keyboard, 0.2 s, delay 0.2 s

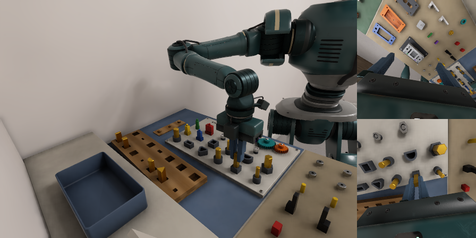R 137 353 454, 1 100 0, 67 0 -74, 11. L 475 149 194, 0 100 0, -95 0 30, 110. Base. Camera 420, -4 44 90, 100 8 0

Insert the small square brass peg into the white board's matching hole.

R> f5 x11
